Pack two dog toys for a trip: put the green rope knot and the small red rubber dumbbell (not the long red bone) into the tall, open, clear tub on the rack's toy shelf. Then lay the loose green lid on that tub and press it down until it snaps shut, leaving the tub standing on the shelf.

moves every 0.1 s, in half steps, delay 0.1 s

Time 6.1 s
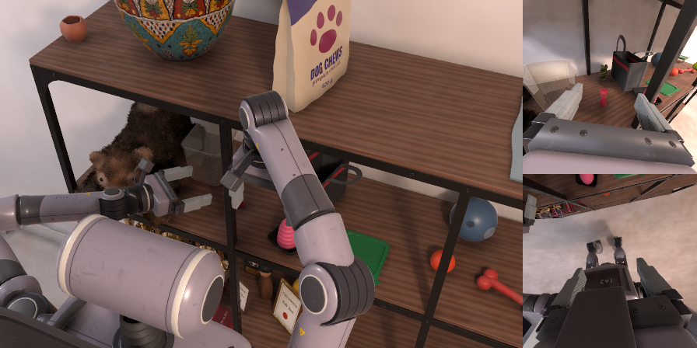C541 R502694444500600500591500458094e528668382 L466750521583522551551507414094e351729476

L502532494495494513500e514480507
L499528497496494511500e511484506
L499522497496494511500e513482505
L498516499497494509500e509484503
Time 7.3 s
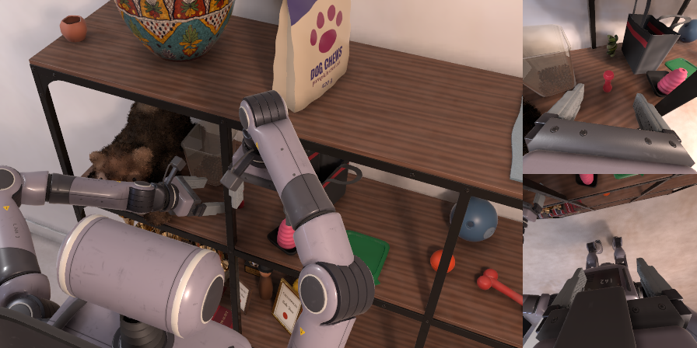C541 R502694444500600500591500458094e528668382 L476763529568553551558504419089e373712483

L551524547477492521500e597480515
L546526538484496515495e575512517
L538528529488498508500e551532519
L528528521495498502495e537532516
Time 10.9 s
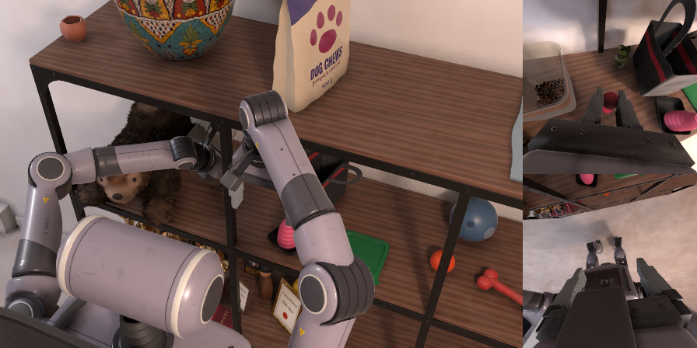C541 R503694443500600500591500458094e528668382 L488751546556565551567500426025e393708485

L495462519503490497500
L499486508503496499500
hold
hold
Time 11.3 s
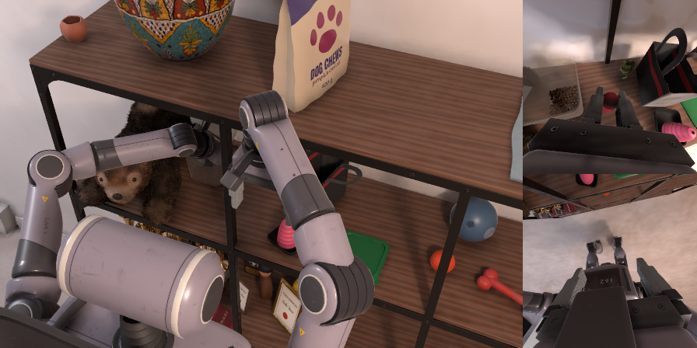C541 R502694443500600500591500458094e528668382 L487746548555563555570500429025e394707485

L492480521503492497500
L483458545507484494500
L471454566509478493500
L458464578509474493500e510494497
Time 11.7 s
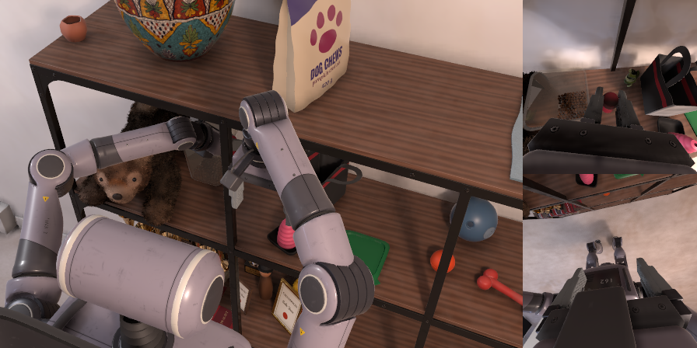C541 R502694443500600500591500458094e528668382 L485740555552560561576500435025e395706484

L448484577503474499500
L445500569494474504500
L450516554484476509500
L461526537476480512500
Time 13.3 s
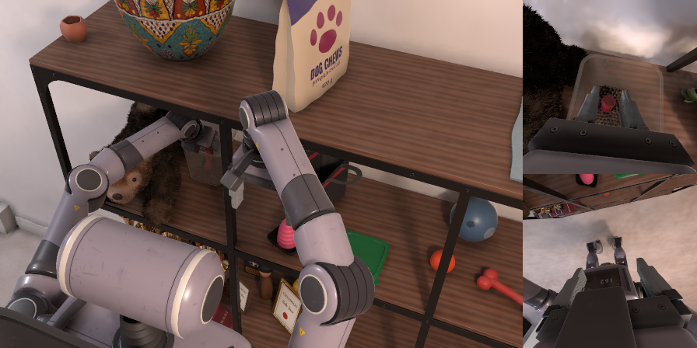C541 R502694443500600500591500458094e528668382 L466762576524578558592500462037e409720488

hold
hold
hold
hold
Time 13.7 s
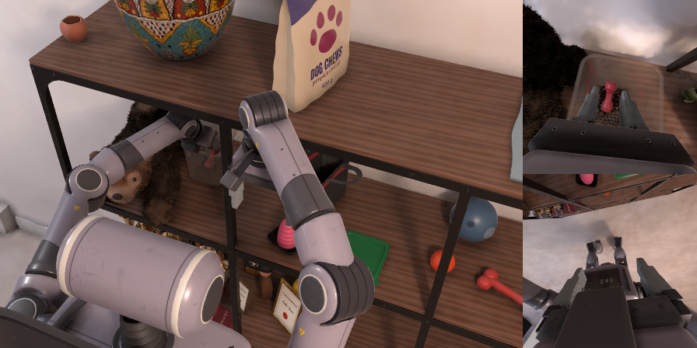C541 R502694443500600500591500458094e528668382 L466762576524578558592500462037e409720488

hold
hold
hold
hold
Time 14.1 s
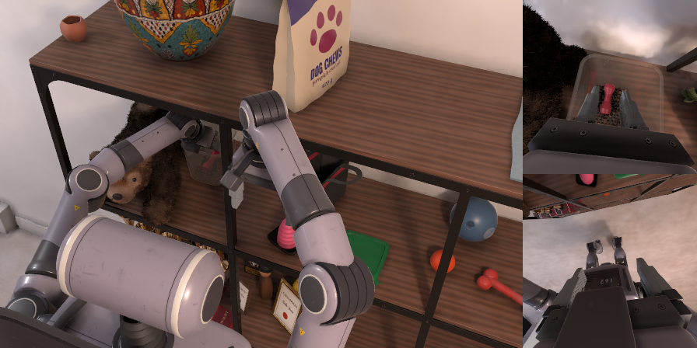C541 R502694443500600500591500458094e528668382 L466762576524578558592500462037e409720488

hold
hold
hold
hold
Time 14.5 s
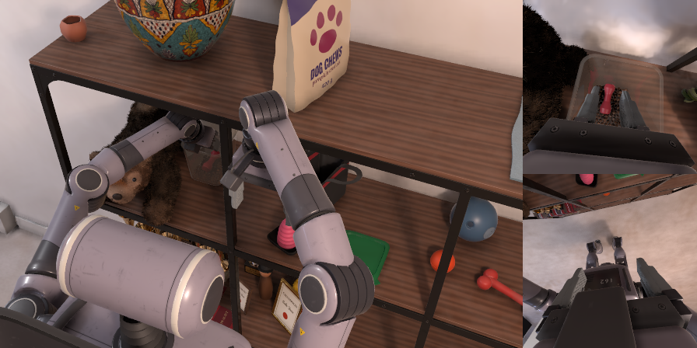C541 R502694443500600500591500458094e528668382 L466762576524578558592500462037e409720488

hold
L500496500
L500474500
L502448501500500500517
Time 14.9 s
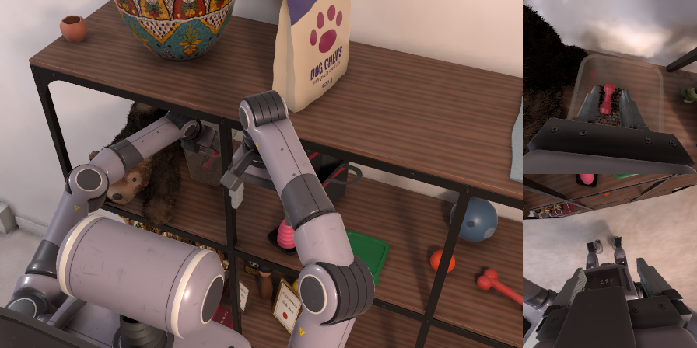C541 R502694444500600500591500458094e528668382 L466761576524578558592500462037e409720488

L503430499
L508426495503500499500
L528448489513502494500
L546478481525506490500e462466499
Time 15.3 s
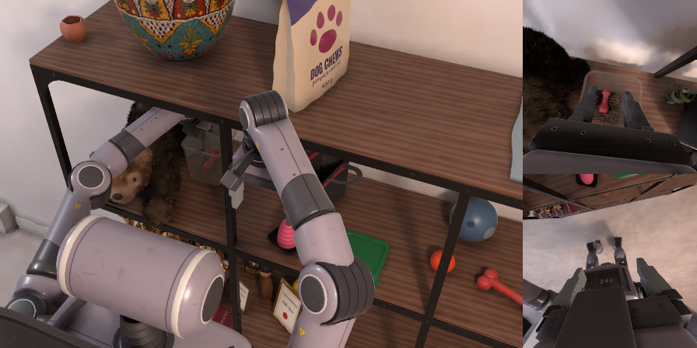C541 R502694443500600500591500458094e528668382 L469746575526575561592500461054e411715486

L552500481530510488500e459468495
L551512478529510485500e467484498
L543512476529512485500e466500505
L536504473527516484500e462504505
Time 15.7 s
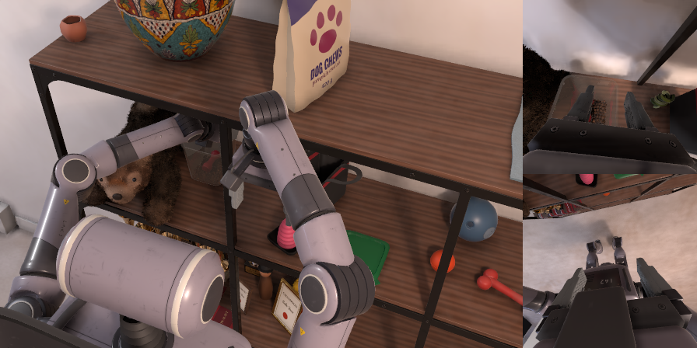C541 R503694443500600500591500458094e528668382 L480747570537556574589501454054e403711486

L535498470525520484500e464510506
L540494466523522483500e471518509
L557500466521524482500e490528511
L573506470521524484500e510542512
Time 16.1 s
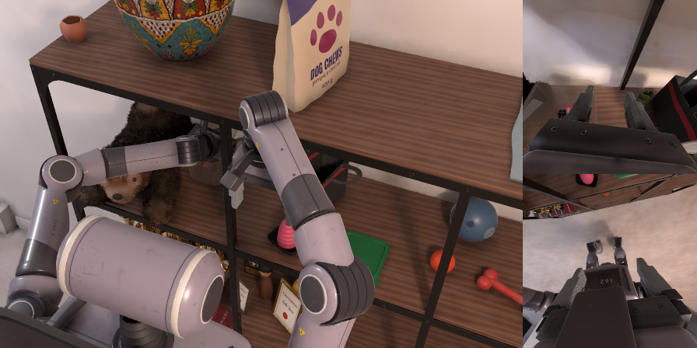C541 R502694443500600500591500458094e528668382 L490746563556537575580500440054e397714488

L588510471519524484500
L593510475520524482500
L586510481517520483500
L572510490513514488500
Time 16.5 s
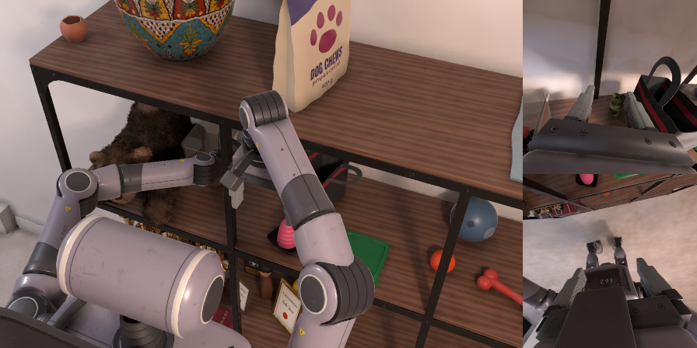C541 R502694444500600500591500458094e528668382 L507749558570521568570500428054e403725490

L542506496507508492500
hold
hold
hold
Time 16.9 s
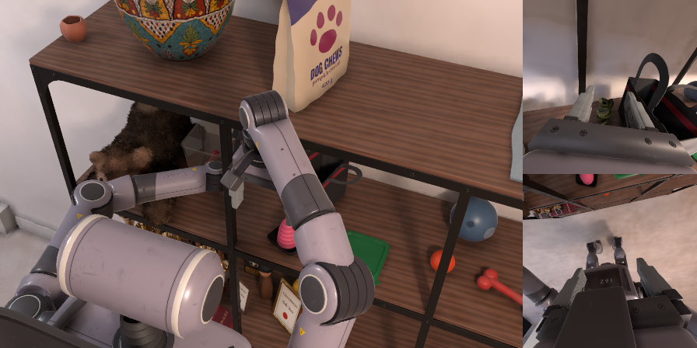C541 R502694444500600500591500458094e528668382 L514749557574514565566499425054e410734490

hold
L500500500
R500504500 L500504500
R500518500e500516500 L500516500e500516500
R500534500e500534500 L500534500e500532500
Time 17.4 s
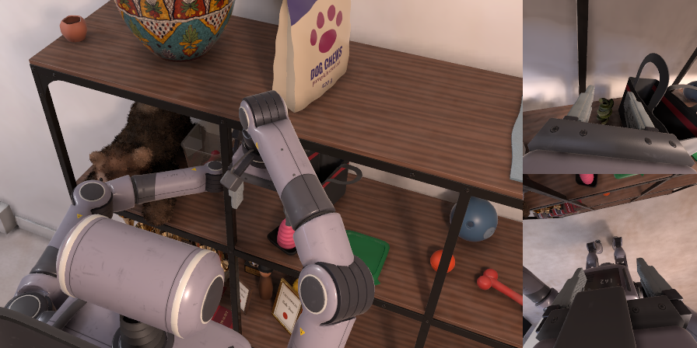C541 R502694443500600500591500458094e528668382 L514750557574514565566499425054e409734490

R500544500e501542498 L500548500e500544500
R500550500e505542498 L500550500e500550500
R500546500e503540499 L500544500e500546500
R500540500e500540500 L499540502e500540500
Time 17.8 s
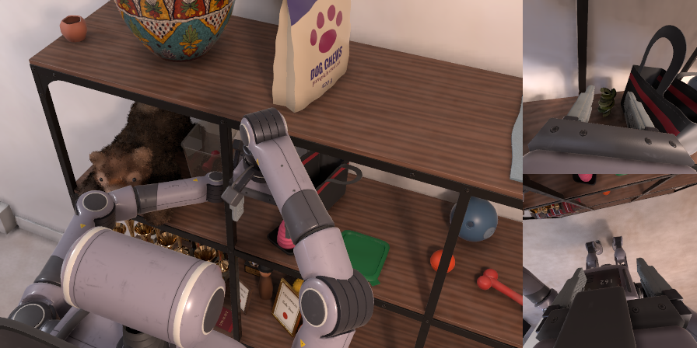C541 R502705443500600500591500458094e528679382 L514761557574514565566499425054e409746490

R500530500e495538502 L499530502e500532500
R500516500e494530504 L501516498e500518500
Le500506500
hold
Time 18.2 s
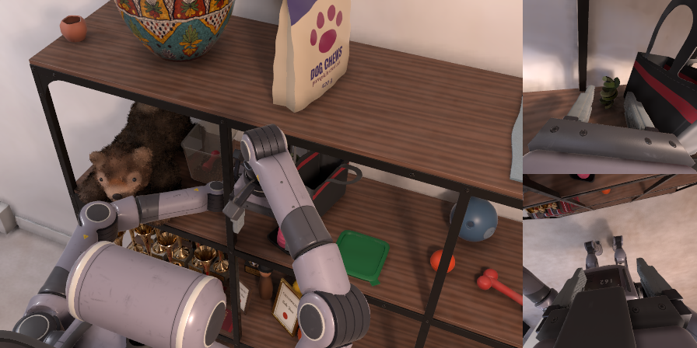C541 R503710444500600500591500458094e528684382 L514766557574514565566499425054e409750490

hold
hold
hold
hold
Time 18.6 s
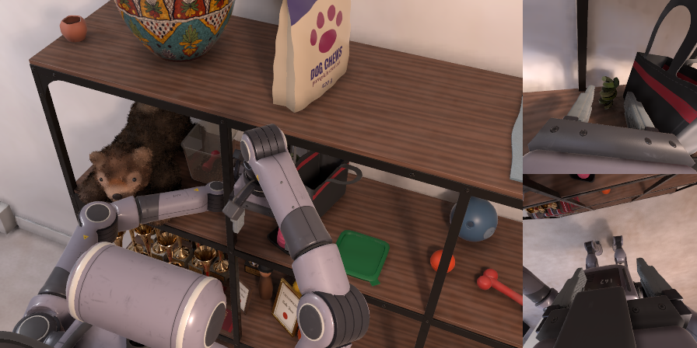C541 R502710444500600500591500458094e528684382 L514766557574514565566500425054e409750490

hold
hold
L511504510502500501500
L526506522503500499500
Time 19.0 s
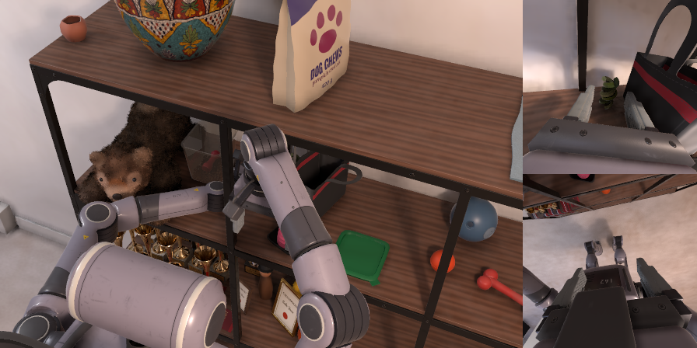C541 R502710444500600500591500458094e528684382 L514766557574514565566500425054e409750490

L535510528503500497500
L536508530504498495500
L531508526
L527506521
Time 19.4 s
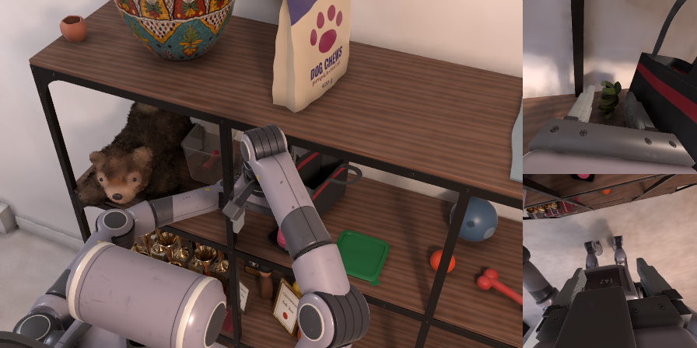C541 R502710444500600500591500458094e528684382 L521768563574511566566500425054e421755487

L521506518
L516502514
L508498507
hold
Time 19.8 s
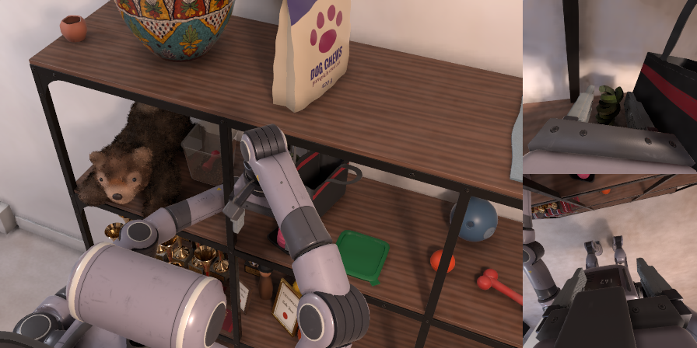C541 R503710444500600500591500458094e528684382 L526769567574511566567500425054e434757481

hold
hold
L500500500500500500495
hold
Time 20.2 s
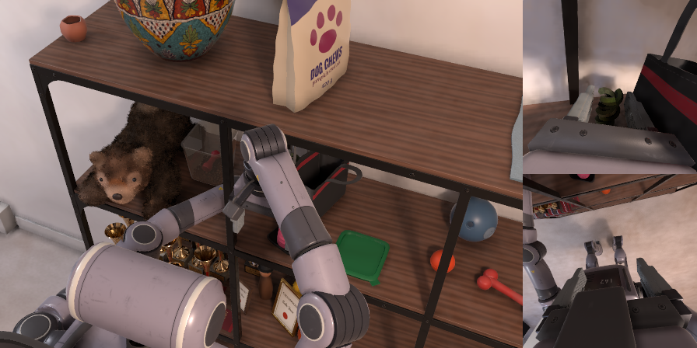C541 R502710444500600500591500458094e528684382 L526769567574511566567500425054e435757480

hold
hold
L500500500500500500495
hold
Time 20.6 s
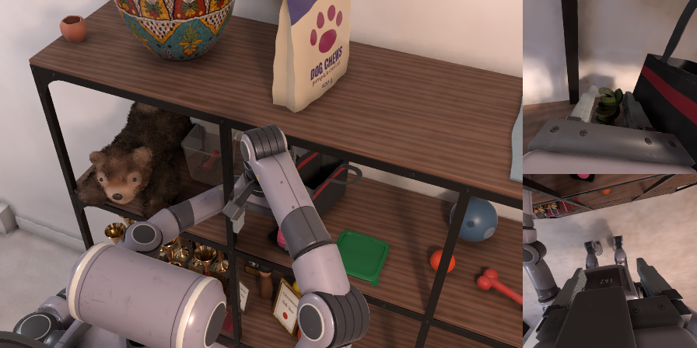C541 R502710444500600500591500458094e528684382 L526769567574511566567500425049e435757480

L500500500500500500495
hold
L500500500500500500495
hold
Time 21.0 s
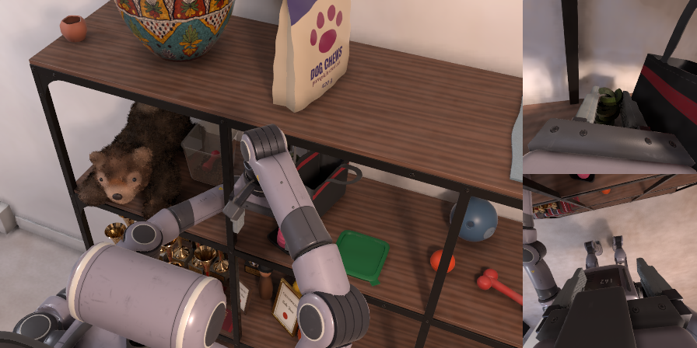C541 R502710444500600500591500458094e528684382 L526769567574511566567500425039e435757480

L500500500500500500495
hold
hold
L500500500500500500495
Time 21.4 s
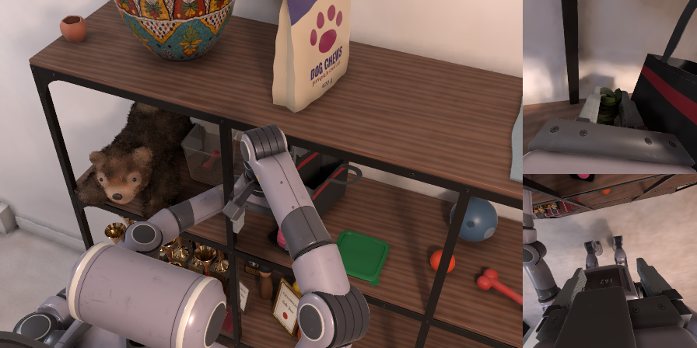C541 R502710444500600500591500458094e528684382 L526769567574511566567500425034e435757480

L500500500500500500495
L500500500500500500504
hold
L498496499
